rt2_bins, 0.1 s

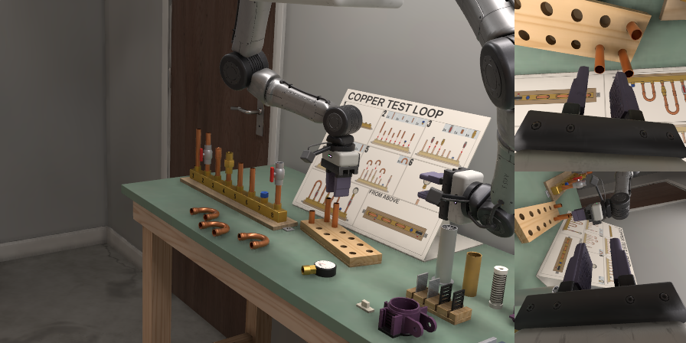R 104 -245 234, 0 100 -1, 0 1 100, 27. L 179 100 122, 0 0 -100, 22 98 0, 30. Base. Camera -902 -1077 586, 56 79 -26, 82 -57 5

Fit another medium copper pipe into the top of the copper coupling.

0 128 128 128 128 128 128 183 129 128 128 129 128 128 174 128 128 128
